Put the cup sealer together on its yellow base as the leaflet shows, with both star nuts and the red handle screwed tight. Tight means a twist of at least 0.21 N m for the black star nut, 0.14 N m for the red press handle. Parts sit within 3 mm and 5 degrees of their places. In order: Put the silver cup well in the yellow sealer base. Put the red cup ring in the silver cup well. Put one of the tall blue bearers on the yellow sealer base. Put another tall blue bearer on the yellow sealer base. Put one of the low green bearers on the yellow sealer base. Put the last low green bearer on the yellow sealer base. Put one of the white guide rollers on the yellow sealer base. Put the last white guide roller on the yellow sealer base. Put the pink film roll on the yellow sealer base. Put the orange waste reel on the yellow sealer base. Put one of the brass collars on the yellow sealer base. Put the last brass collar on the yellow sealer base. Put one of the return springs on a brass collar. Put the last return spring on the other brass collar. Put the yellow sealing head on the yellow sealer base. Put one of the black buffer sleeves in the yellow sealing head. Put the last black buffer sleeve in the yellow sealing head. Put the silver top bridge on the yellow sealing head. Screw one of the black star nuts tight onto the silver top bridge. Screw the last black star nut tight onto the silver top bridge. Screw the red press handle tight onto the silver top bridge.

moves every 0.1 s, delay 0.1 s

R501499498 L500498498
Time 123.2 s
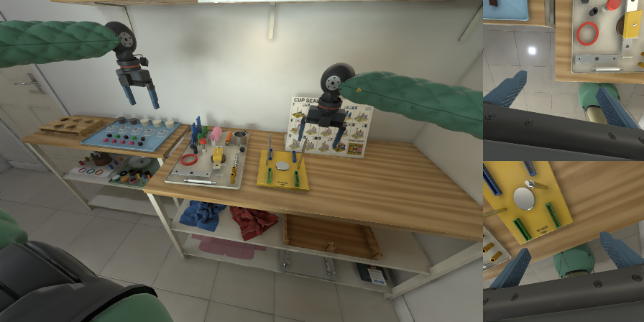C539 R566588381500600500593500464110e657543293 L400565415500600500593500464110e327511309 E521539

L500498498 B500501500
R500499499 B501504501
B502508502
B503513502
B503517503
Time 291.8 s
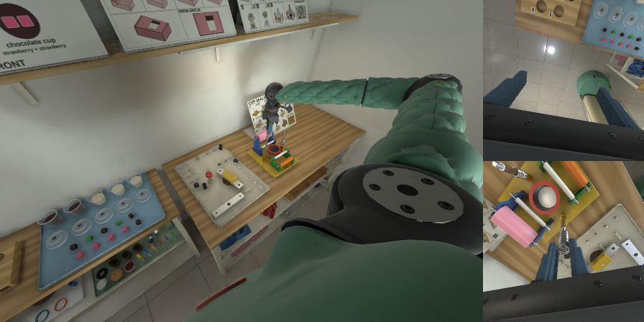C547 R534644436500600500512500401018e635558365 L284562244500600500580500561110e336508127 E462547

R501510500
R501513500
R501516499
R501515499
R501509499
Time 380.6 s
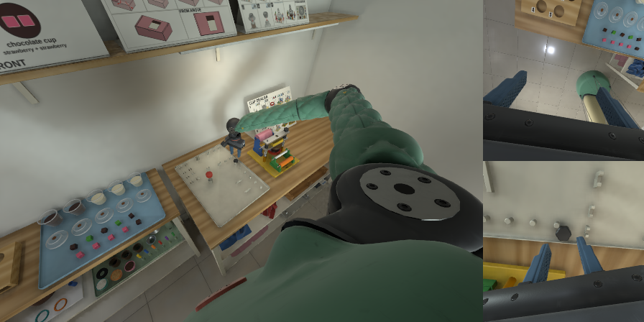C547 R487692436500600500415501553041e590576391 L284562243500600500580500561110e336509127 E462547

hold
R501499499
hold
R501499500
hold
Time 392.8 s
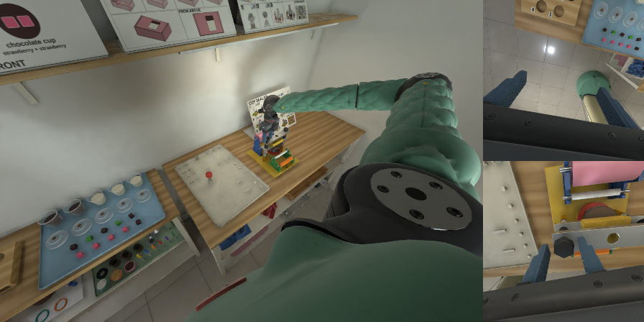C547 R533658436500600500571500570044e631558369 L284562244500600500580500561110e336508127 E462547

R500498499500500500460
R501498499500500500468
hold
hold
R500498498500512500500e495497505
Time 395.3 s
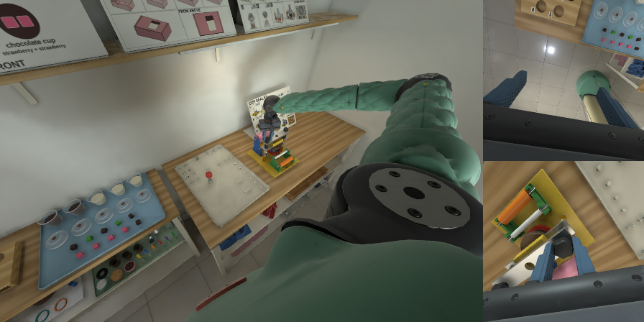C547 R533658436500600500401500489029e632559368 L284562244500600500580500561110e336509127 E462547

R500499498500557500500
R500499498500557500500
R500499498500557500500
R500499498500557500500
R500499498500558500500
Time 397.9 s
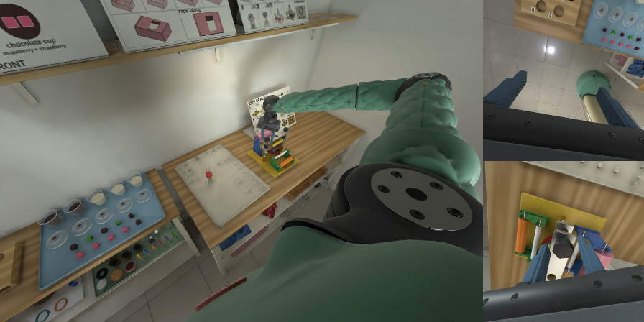C547 R533658436500600500404500529044e631558369 L284562244500600500580500561110e336508127 E462547

R500499499500444500500
R501498499500443500500
R501498499500445500500e496499504
R501499499500443501500
R500498499500443501500
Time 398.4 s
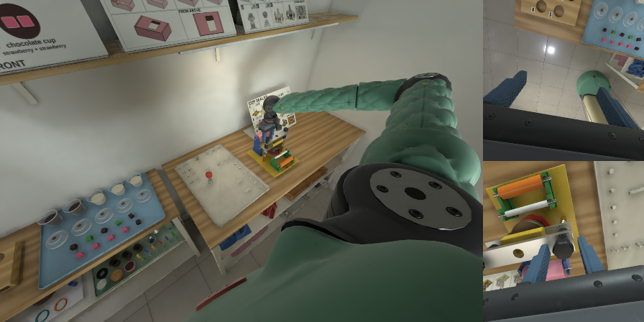C547 R533658436500600500426500432044e631558368 L284562244500600500580500561110e336508127 E462547

R501499499500445500500
R500499499500445500500
R500499499500444500500e495498505
R501498499500443500500
R500498500500444500500
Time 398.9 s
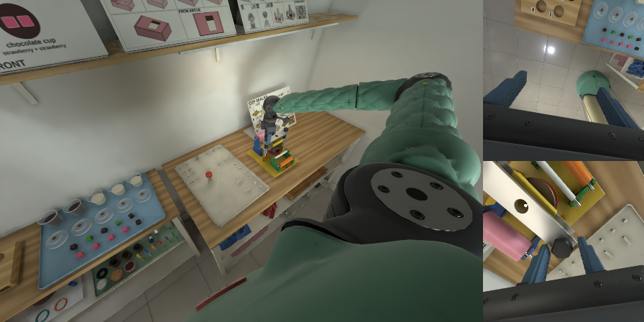C547 R533658436500600500530500405044e631558369 L284562244500600500580500561110e336508127 E462547

R501499499500444500500
R501498499500444500500
R501498499500444500500
R500499499500445500500e495498505
R500499499500444500500
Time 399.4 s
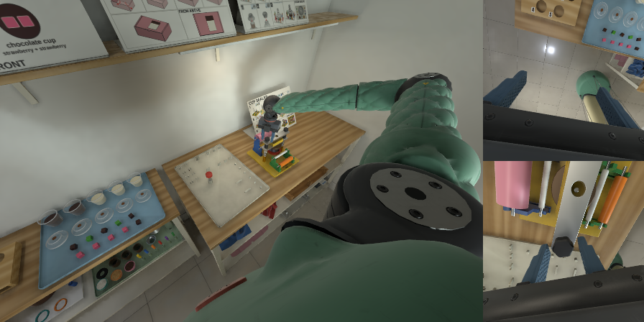C547 R533658435500600500594500467044e631558368 L284562244500600500580500561110e336508127 E462547

R500498500500445500500
R501499499500444500500
R501499499500443500500
R501499499500455500500
R501499499500477500500
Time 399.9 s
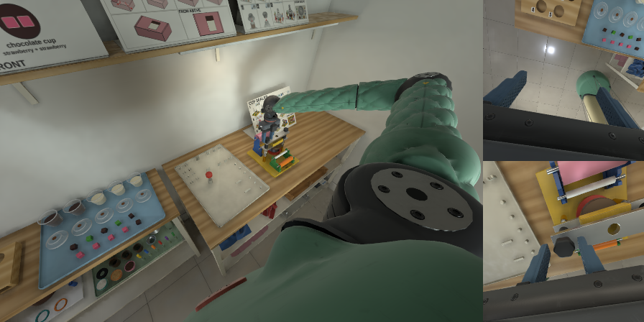C547 R533658436500600500575500566044e631558369 L284562244500600500580500561110e336508127 E462547

hold
hold
R500498499500501500460
R500498499500500500460
R500499499500500500460
R500499498500500500471
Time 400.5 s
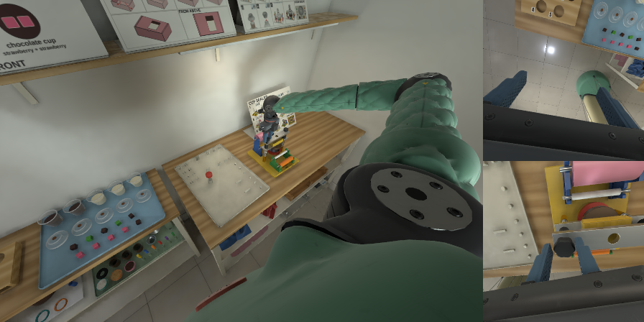C547 R533658436500600500571500570029e631558369 L284562244500600500580500561110e336508127 E462547

R500499498500504500500
R500499498500523500500
R500499498500544500500e495498505
R500499498500555500500
R500499498500556500500
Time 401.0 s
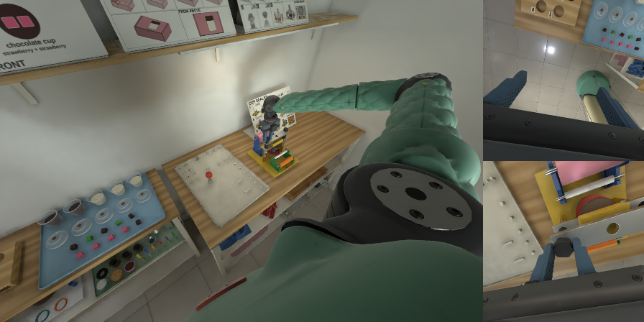C547 R533658436500600500594500534029e631558369 L284562244500600500580500561110e336508127 E462547

R500499498500556500500
R500499498500557500500
R500499498500557500500
R500499498500556500500
R500499498500557500500e495499505
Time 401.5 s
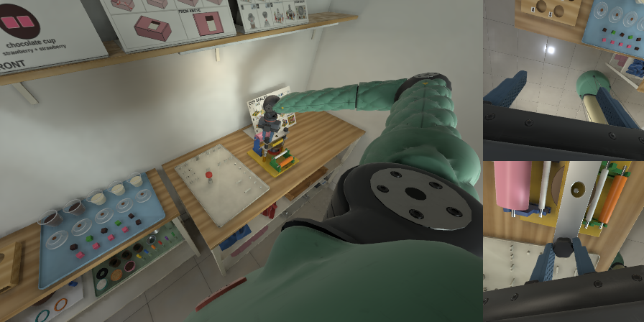C547 R533659436500600500579500438029e631559368 L284562244500600500580500561110e336509127 E462547

R500499498500558500500
R500499498500558500500
R500499498500556500500
R500499498500556500500
R500499498500557500500
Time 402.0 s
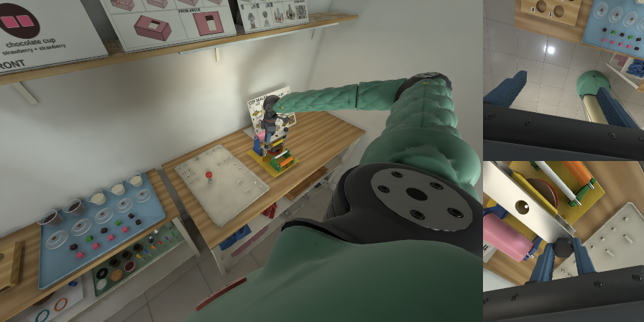C547 R533658436500600500497500400029e631558368 L284562244500600500580500561110e336508127 E462547

R500499498500556500500e495498505
R500499498500557500500
R500499498500558500500
R500499498500557500500
R500499498500557500500
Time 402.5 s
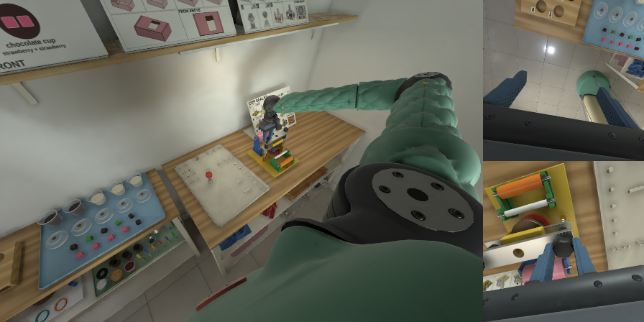C547 R533658436500600500408500460029e631558368 L284562244500600500580500561110e336508127 E462547

R500499498500557500500
R500499498500558500500
R500499498500558500500e495499505
R500499498500556500500
R500499498500556500500
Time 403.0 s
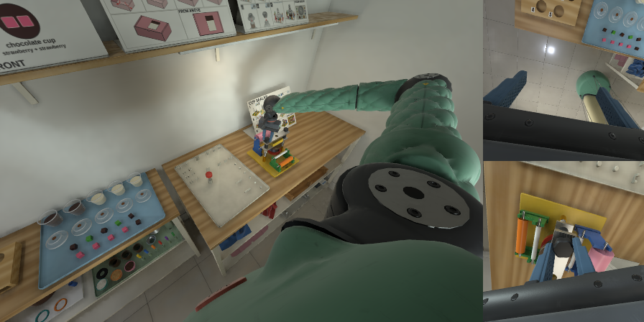C547 R533658436500600500419500559029e631558368 L284562244500600500580500561110e336508127 E462547

R500499498500556500500
R500499498500558500500
R500499498500558500500
R500499498500552500500
R500499498500534500500
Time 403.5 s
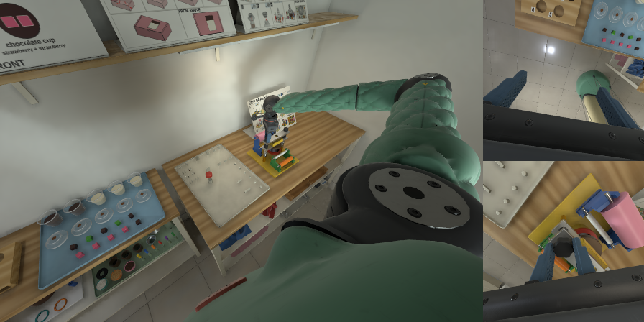C547 R533658436500600500508500600029e632559368 L284562244500600500580500561110e336508127 E462547

R500499498500513500500
Re495497505
hold
hold
hold
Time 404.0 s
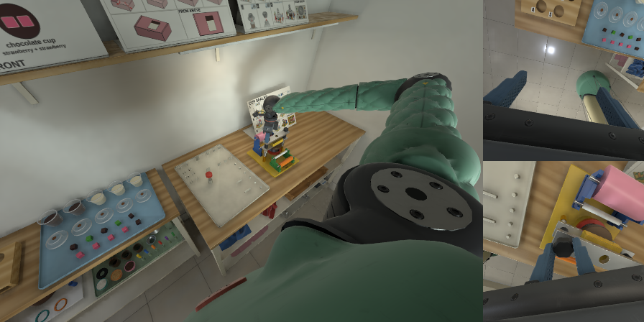C547 R533659436500600500528500596029e631558369 L284562244500600500580500561110e336508127 E462547

R500499498500500500515
hold
hold
hold
R500499499500496500500
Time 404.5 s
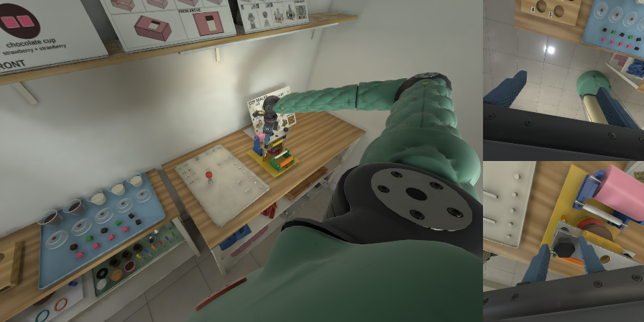C547 R533659436500600500528500596044e631558369 L284562244500600500580500561110e336508127 E462547

R500499499500477500500
R501499499500457500500
R501498499500446500500
R501498499500444500500
R500498500500443500500
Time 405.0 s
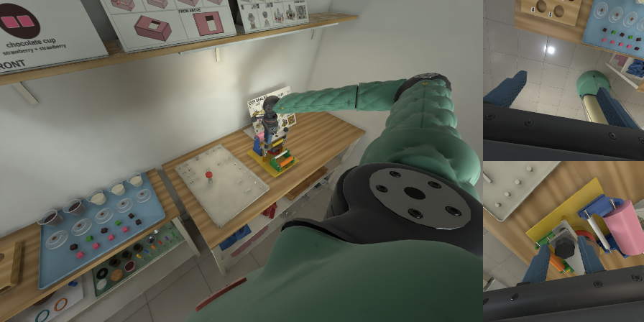C547 R533659435500600500466500594044e631559368 L284562244500600500580500561110e336508127 E462547

R501499499500444500500
R500499499500444500500e495498505
R501498499500443500500
R500498500500444500500
R501499499500444500500
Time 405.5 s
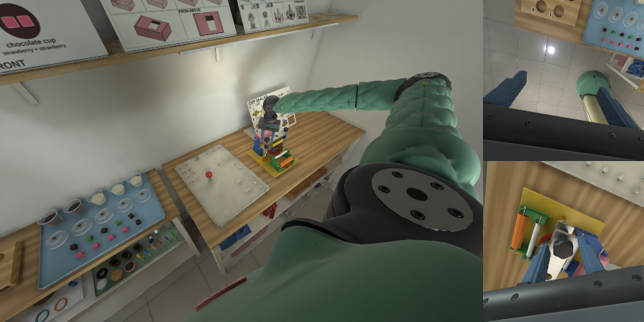C547 R533659436500600500400500508044e631558369 L284562244500600500580500561110e336508127 E462547

R501499499500445500500
R501498499500444500500
R500498499500444500500
R500499499500445500500e495498505
R501499499500443500500
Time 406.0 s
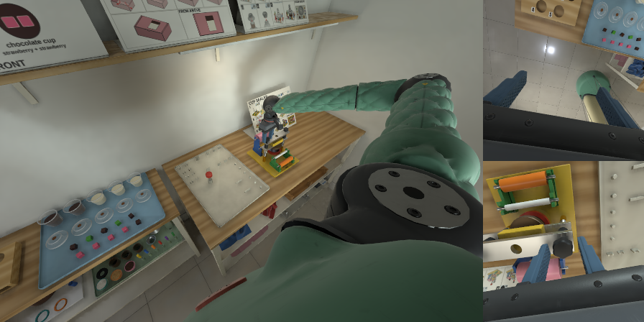C547 R533659436500600500433500426044e631559369 L284562244500600500580500561110e336508127 E462547

R500498500500444500500
R501499499500445500500
R500498499500444500500
R501499499499443500500
R501499499499444500500e495498505
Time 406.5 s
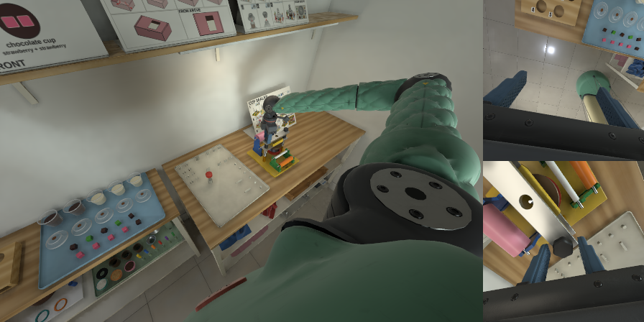C547 R533659436500600500540500408044e631559369 L284562244500600500580500561110e336508127 E462547

R501498499500445500500
R500498499500443500500
R501500498500444500500
R500499499500444500500
R501498500500445500500
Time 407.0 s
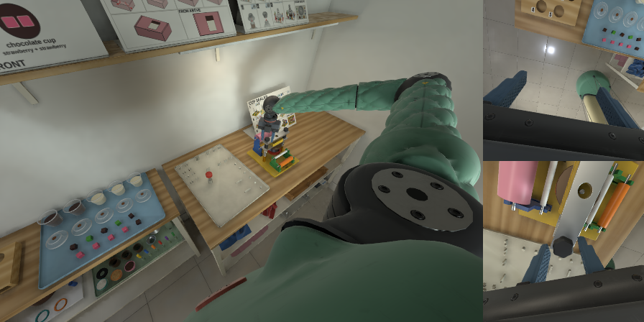C547 R533659435500600500597500476044e631558369 L284562244500600500580500561110e336508127 E462547

R500498499500444500500e495498505
R501499499500444500500
R500498500500448500500
R501499499500468500500
R500499499500487500500
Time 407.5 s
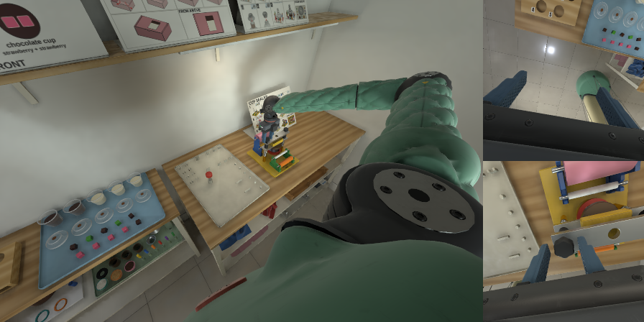C547 R533659436500600500573500568044e631558369 L284562244500600500580500561110e336508127 E462547

R501499499
hold
R501498499500500500460
R500498499500500500460
R500499499500500500460
R500499498500500500471
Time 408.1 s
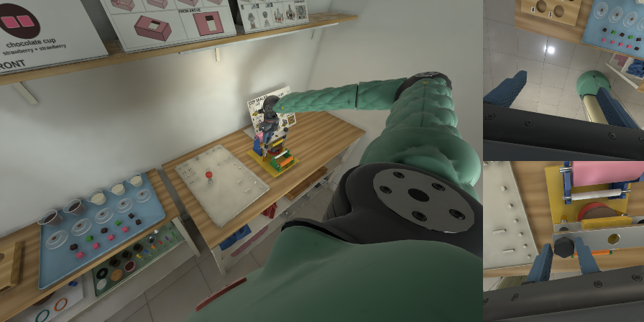C547 R533659436500600500571500570029e631558369 L284562244500600500580500561110e336508127 E462547

R500499498500504500500
R500499498500523500500
R500499498500543500500
R500499498500553500500
R500499498500555500500e495498505
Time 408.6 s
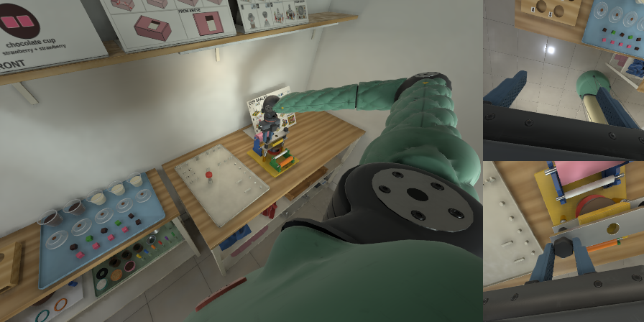C547 R533659436500600500590500544029e631558369 L284562244500600500580500561110e336508127 E462547

R500499498500556500500
R500499498500555500500
R500499498500555500500
R500499498500555500500
R500499498500556500500
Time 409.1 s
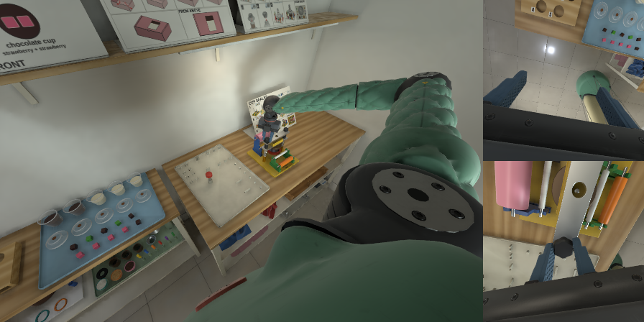C547 R533659436500600500585500448029e631558369 L284562244500600500580500561110e336508127 E462547

R500499498500556500500
R500499498500556500500
R500499498500556500500e495498505
R500499498500556500500
R500499498500556500500
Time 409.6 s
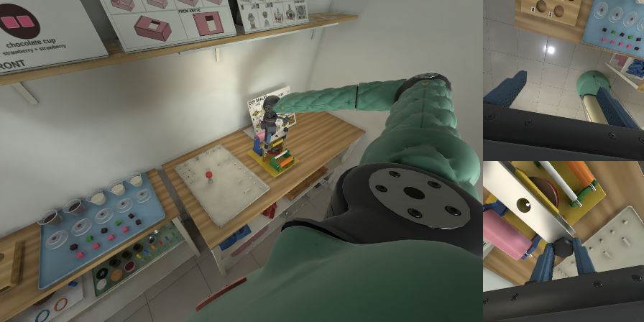C547 R533659436500600500502500400029e631558369 L284562244500600500580500561110e336508127 E462547

R500499498500556500500
R500499498500557500500
R500499498500556500500
R500499498500555500500
R500499498500555500500e495498505
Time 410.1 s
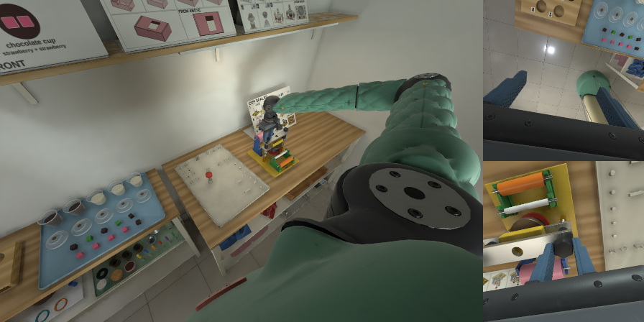C547 R533659436500600500411500455029e631559368 L284562244500600500580500561110e336509127 E462547

R500499498500556500500
R500499498500556500500
R500499498500556500500
R500499498500556500500
R500499498500555500500
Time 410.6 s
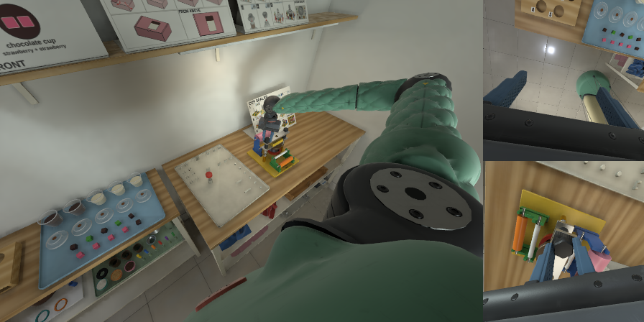C547 R533659436500600500409500543029e631558368 L284562244500600500580500561110e336509127 E462547

R500499498500556500500
R500499498500554500500
R500499498500535500500
hold
hold
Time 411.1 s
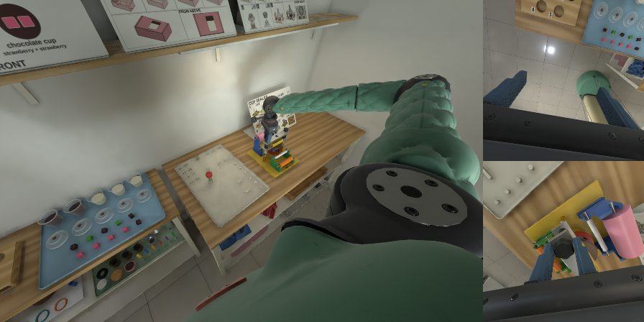C547 R533659436500600501474500597031e632559368 L284562244500600500580500561110e336509127 E462547

R502499499
R502499499499501500524
hold
hold
hold
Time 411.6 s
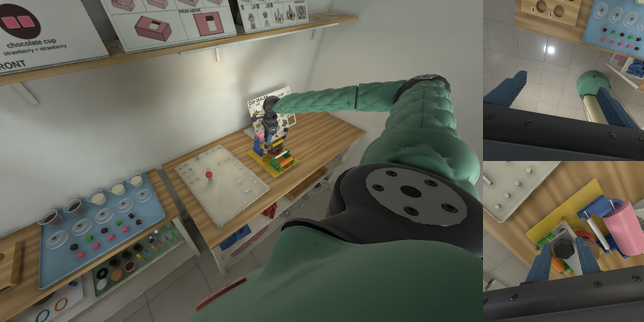C547 R533659436500600500477500597054e632559368 L284562244500600500580500561110e336509127 E462547

R499497498
R493490495501497500500e494496506
R483484491501493500500
R468490484500488500500
R456504477500485500500
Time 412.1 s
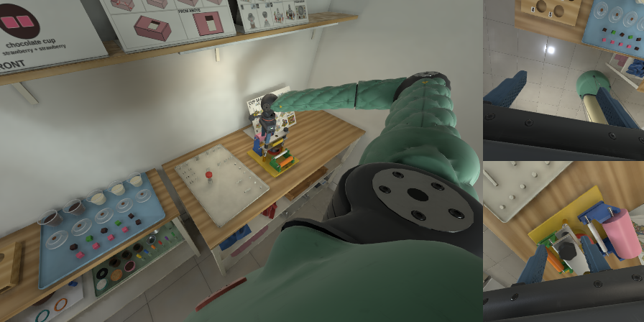C547 R528655433500600501470499596054e631558369 L284562244500600500580500561110e335508127 E462547

R451512476500483500500
R451515476500483500500
R451516475500483500500
R451517474500483500500e460509525
R451517474500482501500e456508525
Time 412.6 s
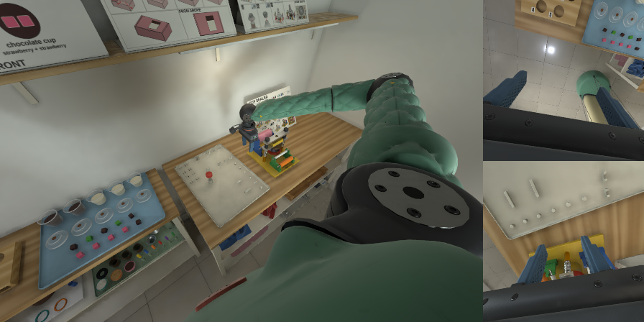C547 R500664419500600500440500580054e612563382 L284562244500600500580500561110e336508127 E462547

R453516476500483501500
R452516476500483500500
R450517475500483500500
R451517476500483500500
R453517477500483501500e448512517
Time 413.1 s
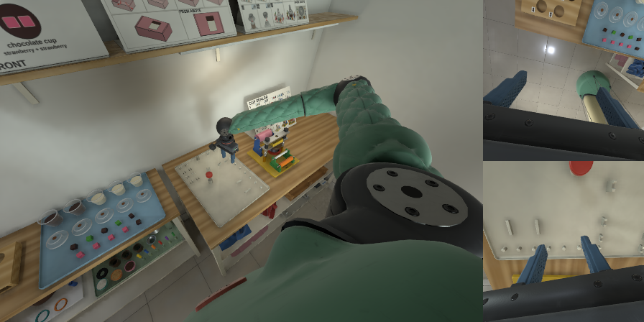C547 R476672408500600500420500560054e595568391 L284562244500600500580500561110e336509127 E462547

R453517476500483501500e447513515
R455515477500484500500e449514512
R464512481500487500500e457514508
R475509486500491501500e467510505
R489504493500495501500
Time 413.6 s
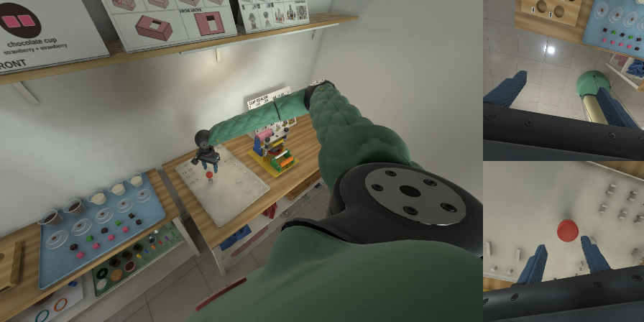C547 R453681396500600500406500535054e570575398 L285562243500600500580500561110e337509127 E462547

R497500498
hold
hold
hold
hold
hold
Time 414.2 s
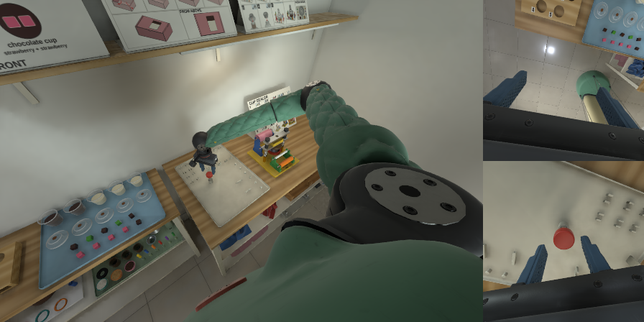C547 R452682396500600500406500533054e568575398 L285562244500600500580500561110e337509127 E462547

R501499501
hold
hold
hold
R502510500
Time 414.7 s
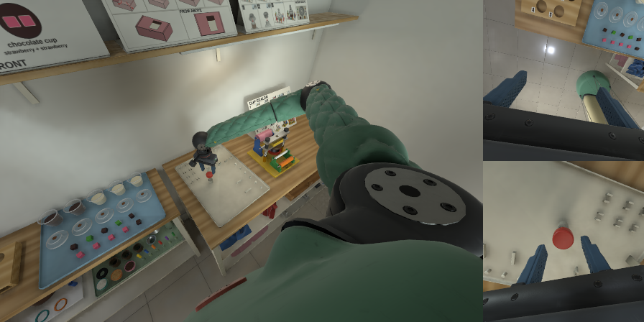C547 R452682396500600500406500533054e568575398 L285562244500600500580500561110e337509127 E462547

R502520500
R502521500
R501516500
R501508500
hold
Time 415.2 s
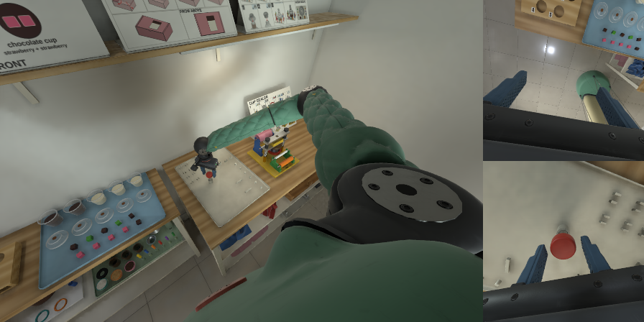C547 R452690396500600500406500533054e566580397 L285562244500600500580500561110e337509127 E462547

hold
hold
hold
R501499500500500500460
R501499500500500500460
R501499499500500500460
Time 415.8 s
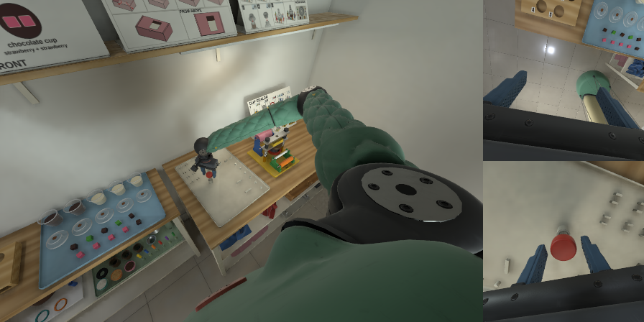C547 R452691396500600500406500533054e566580397 L285562244500600500580500561110e337509127 E462547

R501499499500500500463
hold
hold
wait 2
R502492500
R502479500
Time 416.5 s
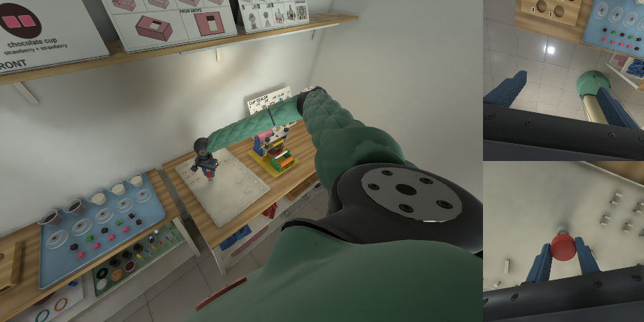C547 R452691396500600500406500533036e566580397 L285562244500600500580500561110e337509127 E462547

R502464501e502483503
R504454502500499500500
R509452507500497500500
R517453516500494500500
R526459525500491500500
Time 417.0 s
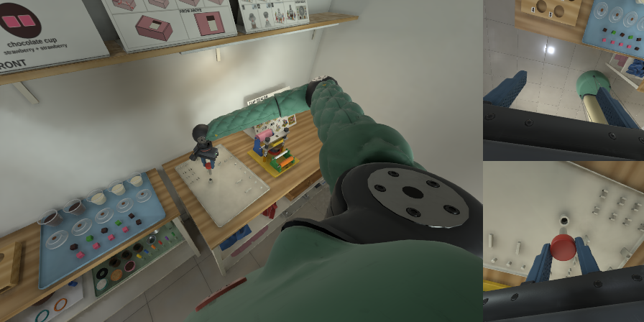C547 R455668400500600501404500529036e575569398 L285562243500600500580500561110e337509127 E462547

R535470531499489500500e529484494
R541478533499487500500e531486492
R545480533500486500500e533488490
R546480530501486500500e532488489
R547480529500486500500
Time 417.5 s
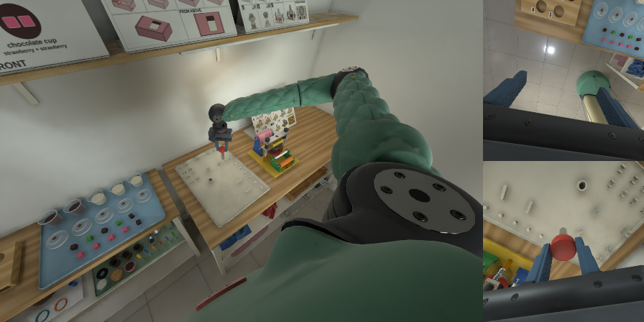C547 R474656415500600500400500508036e590562393 L284562244500600500580500560110e336509127 E462547

R547481527500486500500
R550481527500486500500
R550481526500486500500
R550481525500486500500
R550482524500486500500e525493485
